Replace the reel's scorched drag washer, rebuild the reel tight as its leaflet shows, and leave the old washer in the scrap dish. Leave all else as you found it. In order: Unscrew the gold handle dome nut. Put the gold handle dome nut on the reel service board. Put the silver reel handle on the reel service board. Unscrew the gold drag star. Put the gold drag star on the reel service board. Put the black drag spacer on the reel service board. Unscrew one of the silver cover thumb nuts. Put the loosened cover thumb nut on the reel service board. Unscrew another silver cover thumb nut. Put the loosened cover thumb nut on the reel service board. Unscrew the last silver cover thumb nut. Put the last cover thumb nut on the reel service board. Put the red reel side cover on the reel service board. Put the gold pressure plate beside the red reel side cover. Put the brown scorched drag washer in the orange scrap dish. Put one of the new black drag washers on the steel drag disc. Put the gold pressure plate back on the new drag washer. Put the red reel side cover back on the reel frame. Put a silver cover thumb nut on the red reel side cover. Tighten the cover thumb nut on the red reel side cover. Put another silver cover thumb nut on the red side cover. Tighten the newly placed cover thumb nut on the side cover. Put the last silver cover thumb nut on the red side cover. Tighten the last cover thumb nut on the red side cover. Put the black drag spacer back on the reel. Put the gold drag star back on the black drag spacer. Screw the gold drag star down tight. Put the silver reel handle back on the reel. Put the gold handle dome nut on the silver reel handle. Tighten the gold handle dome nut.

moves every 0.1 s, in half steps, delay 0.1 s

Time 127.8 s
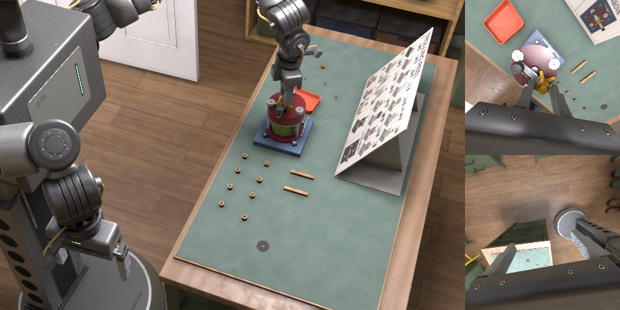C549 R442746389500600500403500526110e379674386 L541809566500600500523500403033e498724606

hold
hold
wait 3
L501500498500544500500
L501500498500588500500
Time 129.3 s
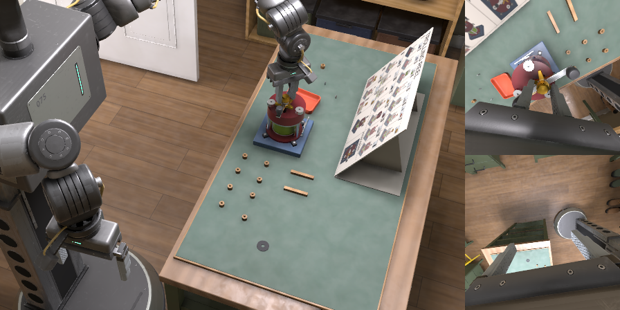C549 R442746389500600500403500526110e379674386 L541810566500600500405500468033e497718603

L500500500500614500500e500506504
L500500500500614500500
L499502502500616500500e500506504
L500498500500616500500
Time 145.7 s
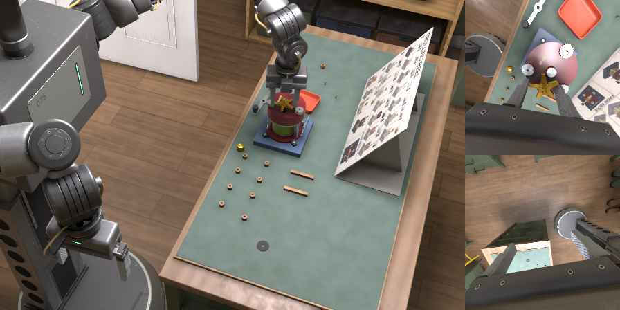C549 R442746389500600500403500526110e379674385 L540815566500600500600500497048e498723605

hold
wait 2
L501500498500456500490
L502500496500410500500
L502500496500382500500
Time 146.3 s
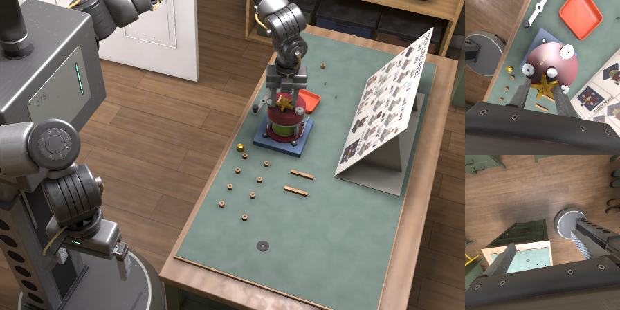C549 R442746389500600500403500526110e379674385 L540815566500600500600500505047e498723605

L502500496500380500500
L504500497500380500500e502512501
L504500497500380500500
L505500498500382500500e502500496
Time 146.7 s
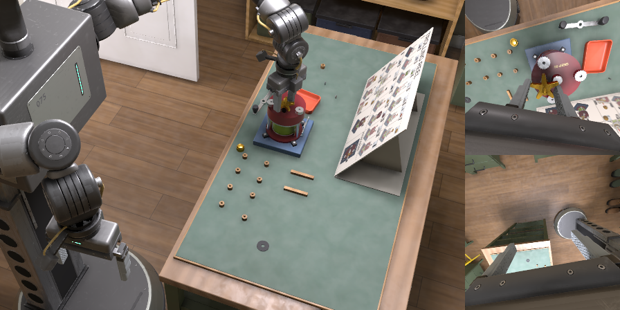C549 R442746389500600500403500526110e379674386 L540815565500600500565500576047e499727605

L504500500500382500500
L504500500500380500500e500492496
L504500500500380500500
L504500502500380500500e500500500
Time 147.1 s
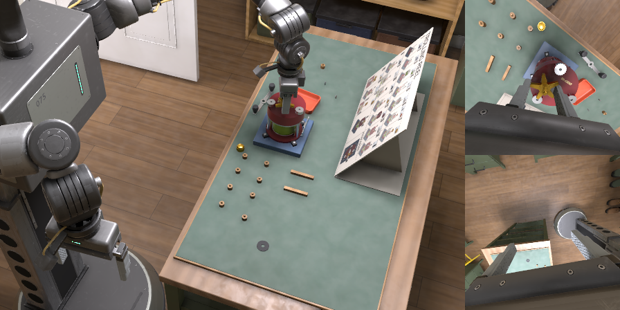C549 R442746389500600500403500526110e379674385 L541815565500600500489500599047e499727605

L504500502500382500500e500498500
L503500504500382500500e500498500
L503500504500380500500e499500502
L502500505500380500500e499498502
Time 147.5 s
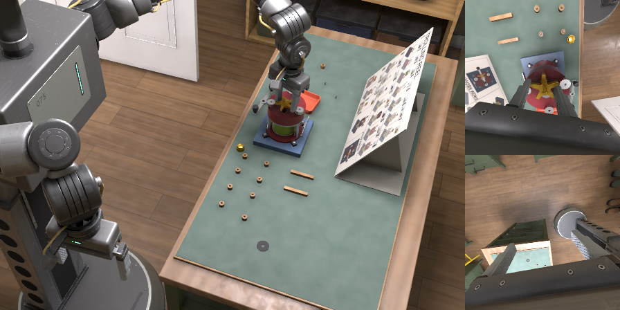C549 R442746389500600500403500526110e379674385 L541815565500600500420500560047e499727605

L500500504500382500500
L500500504500382500500e499500502
L498500504500380500500e497494501
L498500504500380500500
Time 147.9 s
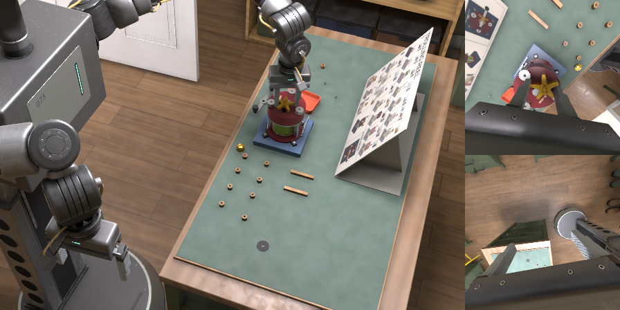C549 R442746389500600500403500526110e379674385 L542815566500600500401500483047e499727605

L496500503500382500500e499498502
L496500503500382500500
L496500503500382500500e501506503
L496500500500380500500e499500502
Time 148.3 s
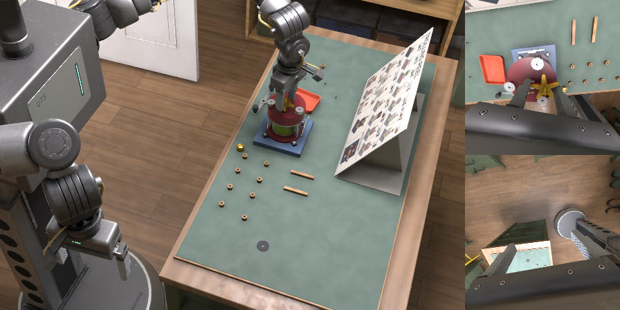C549 R442746389500600500403500526110e379674385 L541815567500600500454500411047e499727606

L496500500500388500500
L497500501500418500500e500500500
L498500499499454502523
L500500500500482500500
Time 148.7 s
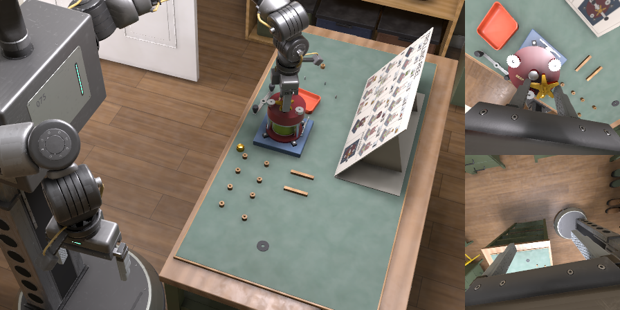C549 R442746389500600500403500526110e379674386 L540815567500600500514500401047e499727607

hold
hold
hold
hold
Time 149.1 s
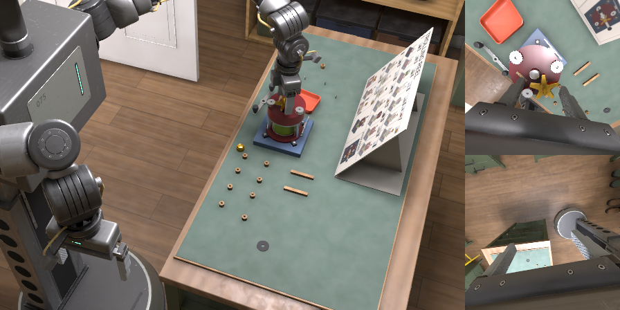C549 R442746389500600500403500526110e379674385 L541815567500600500522500402070e499727607

L498498499500548500500
L498498499499596502500e499482493
L501500498499622502500
L501500498500624500500
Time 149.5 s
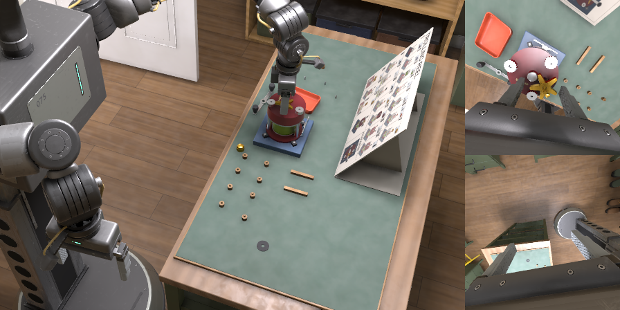C549 R442746389500600500403500526110e379674385 L540815567500600500481500402070e498726606

L501500498500624500500
L500500500500624500500e500482491
L501500498500624500500e500492496
L501498498500624500500
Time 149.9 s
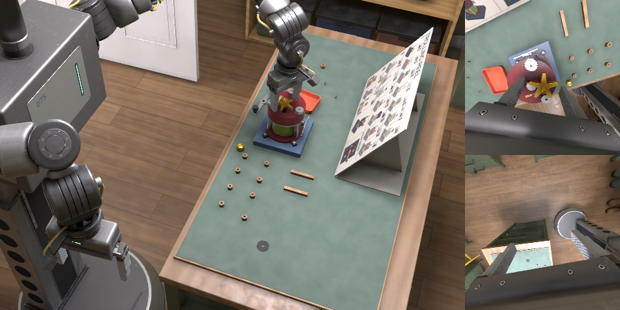C549 R442745389500600500404500526110e379674386 L541815566500600500413500450070e498723605

L501500498500624500500
L501498498498626499500e500498500
L499500497498626499500
L500500500500624500500e501508503
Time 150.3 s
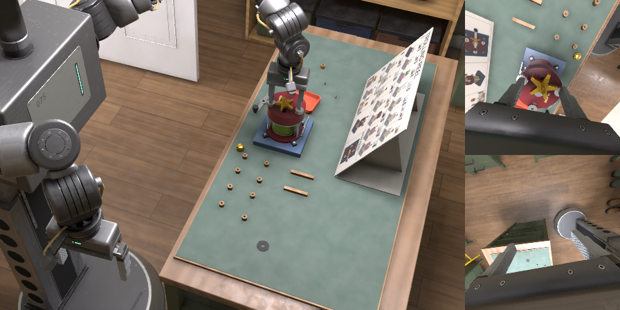C549 R442746389500600500403500526110e379674386 L541814566500600500406500533070e498722604

L500500500500624500500
L500500500500626500500e500502500
L501500498500624500500
L501500498500624500500e501500498
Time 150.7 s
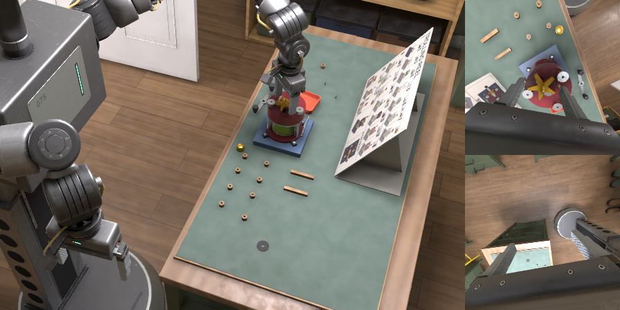C549 R442746389500600500403500526110e379674386 L541815566499600500473500596070e499722604

L501498498500626500500
L500500500500624500500e500500500
L501500498498624499500e499502502
L500500500500624500500
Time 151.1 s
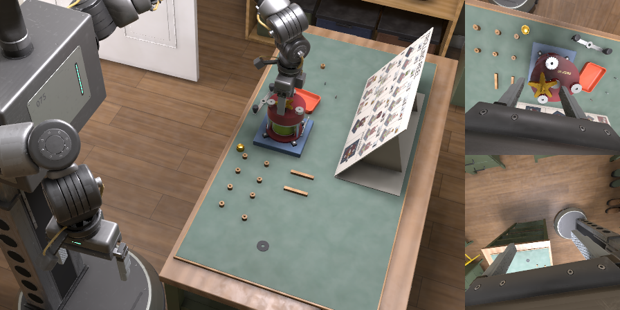C549 R442746389500600500403500526110e379674385 L541815566500600500546500589070e499722603

L501500498500626500500e502506501
L501498498500626500500
L500500500500624500500e501506503
L501500498500624500500
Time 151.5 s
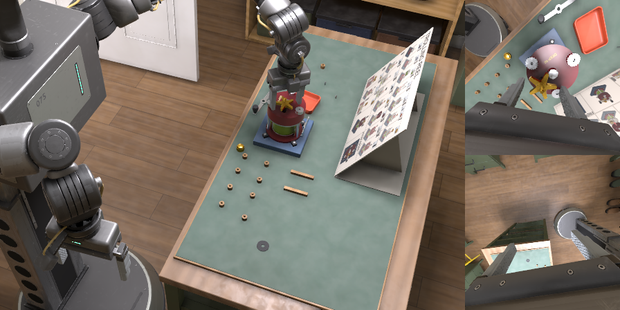C549 R442746389500600500403500526110e379674385 L541814565500600500599500512070e499722603

L501500498500624500500
L501498498500620500500
L498500499500584500500
L500500500500546500469
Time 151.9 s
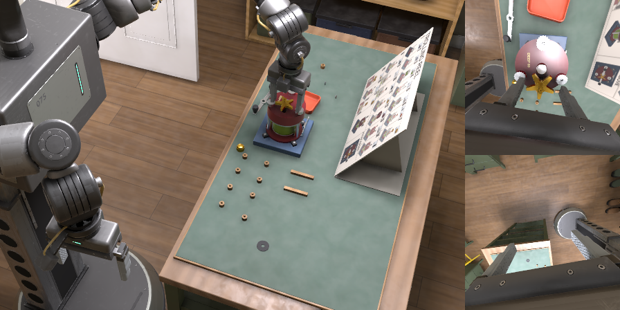C549 R442746389500600500403500526110e379674385 L541815565500600500583500444070e499721602

L499500502500518500500
hold
L500500500
hold
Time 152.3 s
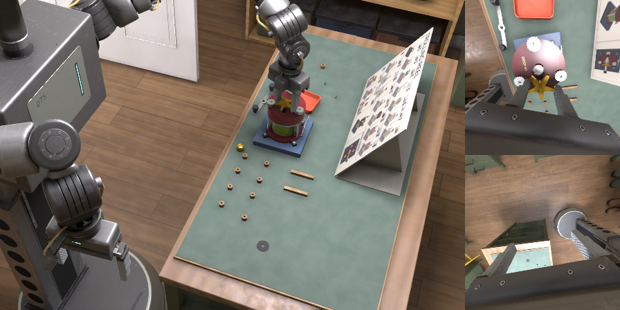C549 R442746389500600500403500526110e379674385 L541815565500600500575500434047e499720602

hold
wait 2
L499500502499452502500
L501500503499404502500
L500500504500378500500
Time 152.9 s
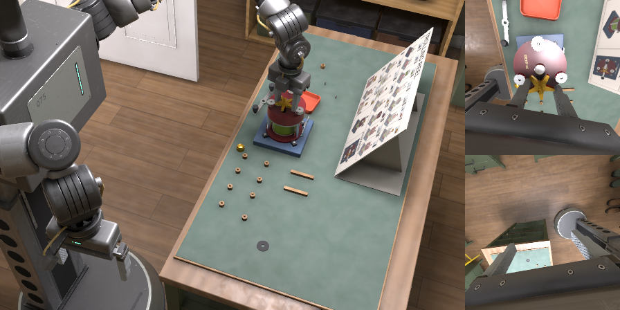C549 R442746389500600500403500526110e379674385 L541815565500600500587500450047e499721602

L500500504500376500500
L498500504500376500500
L498500504500376500500
L496500503500376500500e499510506
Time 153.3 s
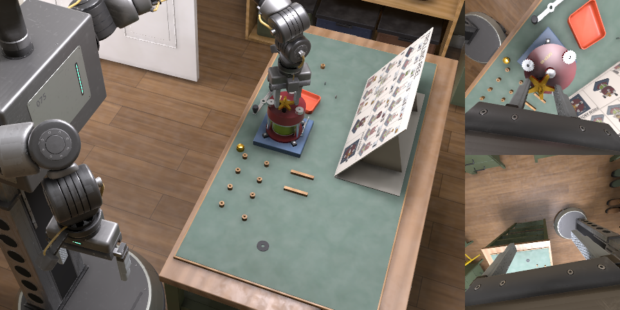C549 R442746389500600500403500526110e379674385 L542815566500600500595500532047e499725605

L496500503500376500500
L495500502500374500500e498500504
L496500500500376500500
L496500500500374500500e499498502
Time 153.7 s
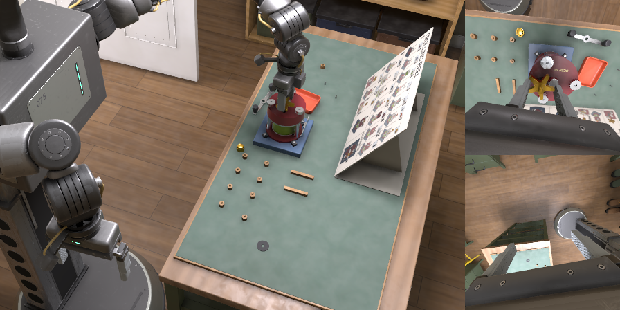C549 R442746389500600500403500526110e379674385 L541815567500600500537500593047e499727606

L496500500500374500500e499498502
L496500498500376500500
L496500498500376500500e498494499
L497500496500376500500
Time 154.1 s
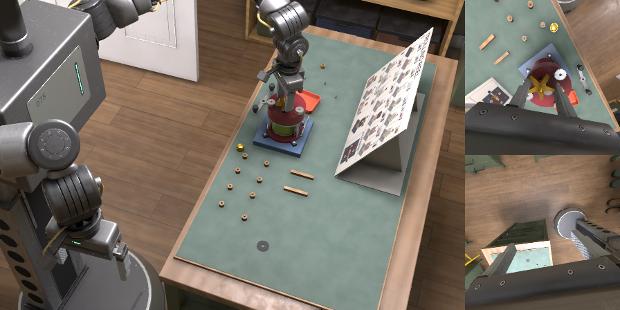C549 R442746389500600500403500526110e379674385 L540814567500600500454500589047e499727607

L497500496500374500500e499492497
L498500495500374500500
L498500495500374500500e500500500
L500500496500374500500e501500498
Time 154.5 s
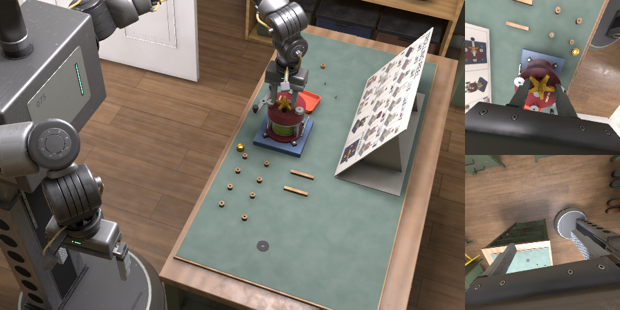C549 R442745389500600500403500526110e379674386 L540814566500600500403500524047e498726606

L500500496500374500500e502498496
L502500496500374500500
L502500496500376500500e502500496
L504500497500374500500
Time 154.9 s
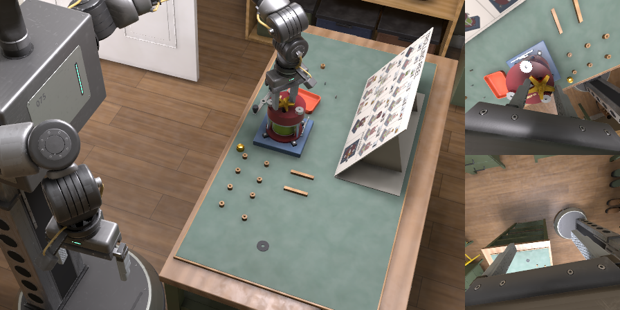C549 R442746389500600500404500526110e379674385 L540814565500600500419500442047e499727606

L504500497500374500500e502500496
L503500499500374500500e500494496
L504500500500382500500
L502500501500416500500
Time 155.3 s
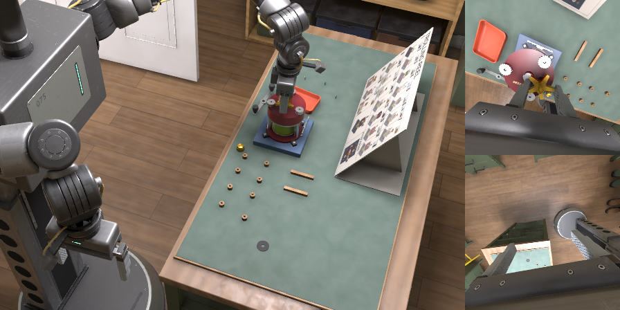C549 R442746389500600500403500526110e379674385 L540814565500600500491500400047e499727605

L502500501500454500523
L500500500500482500500
hold
hold
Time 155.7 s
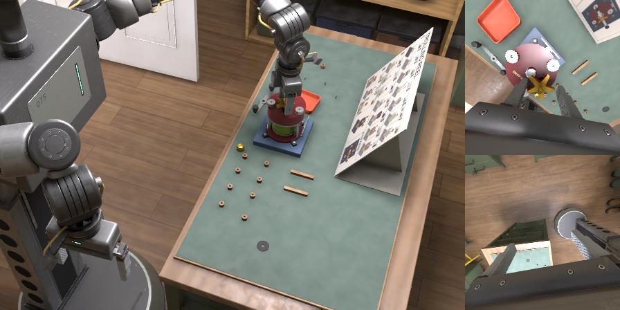C549 R442746389500600500403500526110e379674386 L541814565500600500522500402070e499728605

hold
hold
L500500500500548500500
L499500502500596500500e497480496
L499498502500622500500
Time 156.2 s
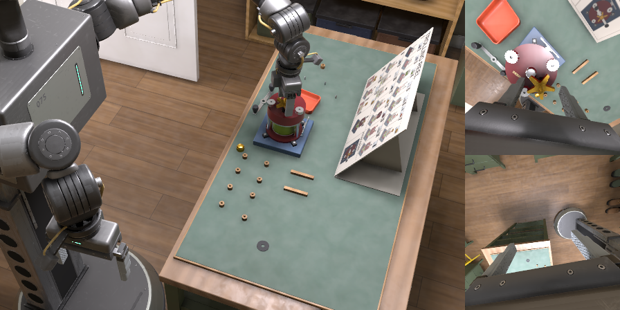C549 R442746389500600500403500526110e379674386 L541814565500600500512500401070e499728605

L499498502500624500500
L497500501500624500500
L499500502500624500500e498482495
L499500502500626500500
